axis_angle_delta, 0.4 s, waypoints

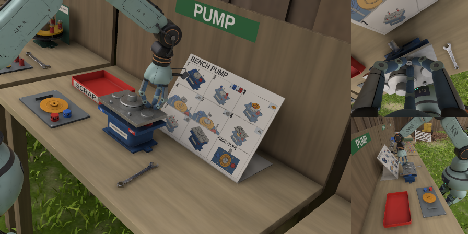R 500 -134 144, -6 6 -100, -86 -51 2, 14, tips 0 -16 147, 13 7 146, -11 9 146. Base. Camera -324 -1022 758, 64 60 -48, 73 -68 12

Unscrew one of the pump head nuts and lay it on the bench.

position: 0.0 0.0 -0.2; rotation: 0.08 -0.07 0.99 4.7; gripper: 0.0; thumb: 0.0 0.0 0.0; index: -0.4 -0.2 0.0; middle: 0.3 -0.4 0.0
base: 0.0 0.0 0.0
